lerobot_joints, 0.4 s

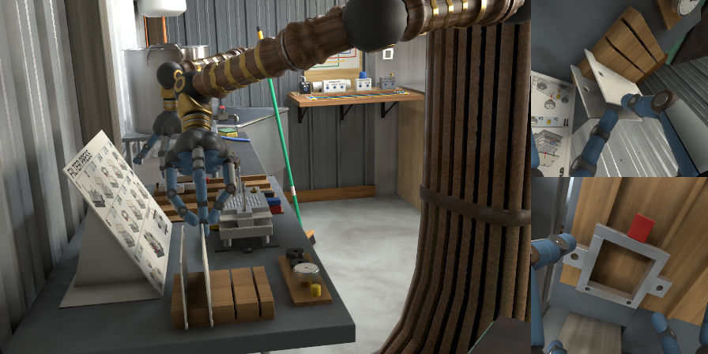R joints 77 74 -96 97 74 -86 -26, 620 -545 85, 0 0 -100, 69 73 0, 151, tips 0 -85 179, 146 0 157, 0 85 179, -144 0 160. L joints 15 86 -107 78 63 -100 45, 797 145 147, 21 58 -79, -94 34 0, 13, tips 0 17 179, 146 0 157, 0 -16 179, -146 0 158. Torso joints 459. Base. Camera 1141 1104 484, -43 -86 -25, -89 46 -4
{"right_j1.pos": 77.2, "right_j2.pos": 74.4, "right_j3.pos": -96.1, "right_j4.pos": 96.6, "right_j5.pos": 73.5, "right_j6.pos": -85.6, "right_j7.pos": -25.9, "right_grip.pos": 77, "right_thumb_x.pos": 0.0, "right_thumb_y.pos": -85.0, "right_thumb_z.pos": 179.1, "right_index_x.pos": 145.8, "right_index_y.pos": 0.0, "right_index_z.pos": 157.5, "right_middle_x.pos": -0.3, "right_middle_y.pos": 85.5, "right_middle_z.pos": 178.8, "right_ring_x.pos": -143.6, "right_ring_y.pos": 0.2, "right_ring_z.pos": 159.8, "left_j1.pos": 15.2, "left_j2.pos": 86.2, "left_j3.pos": -106.7, "left_j4.pos": 78.3, "left_j5.pos": 62.7, "left_j6.pos": -99.9, "left_j7.pos": 45.4, "left_grip.pos": 7, "left_thumb_x.pos": 0.0, "left_thumb_y.pos": 16.6, "left_thumb_z.pos": 179.0, "left_index_x.pos": 145.6, "left_index_y.pos": 0.0, "left_index_z.pos": 157.4, "left_middle_x.pos": -0.2, "left_middle_y.pos": -16.4, "left_middle_z.pos": 178.5, "left_ring_x.pos": -145.8, "left_ring_y.pos": 0.0, "left_ring_z.pos": 157.8, "t1.pos": 458.6, "forward.pos": 0.0, "left.pos": 0.0, "turn_left.pos": 0.0}

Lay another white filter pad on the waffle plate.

{"right_j1.pos": 77.1, "right_j2.pos": 74.4, "right_j3.pos": -96.0, "right_j4.pos": 96.5, "right_j5.pos": 73.5, "right_j6.pos": -85.7, "right_j7.pos": -25.9, "right_grip.pos": 77, "right_thumb_x.pos": 0.0, "right_thumb_y.pos": -85.6, "right_thumb_z.pos": 179.2, "right_index_x.pos": 145.5, "right_index_y.pos": 0.0, "right_index_z.pos": 157.8, "right_middle_x.pos": -0.3, "right_middle_y.pos": 85.5, "right_middle_z.pos": 178.8, "right_ring_x.pos": -147.0, "right_ring_y.pos": 0.2, "right_ring_z.pos": 156.9, "left_j1.pos": 14.4, "left_j2.pos": 84.8, "left_j3.pos": -108.3, "left_j4.pos": 76.3, "left_j5.pos": 61.8, "left_j6.pos": -97.8, "left_j7.pos": 45.6, "left_grip.pos": 7, "left_thumb_x.pos": 0.0, "left_thumb_y.pos": 16.4, "left_thumb_z.pos": 178.8, "left_index_x.pos": 145.2, "left_index_y.pos": 0.0, "left_index_z.pos": 158.0, "left_middle_x.pos": -0.1, "left_middle_y.pos": -16.5, "left_middle_z.pos": 178.5, "left_ring_x.pos": -146.5, "left_ring_y.pos": 0.0, "left_ring_z.pos": 157.2, "t1.pos": 458.1, "forward.pos": 0.1, "left.pos": 0.0, "turn_left.pos": 0.0}
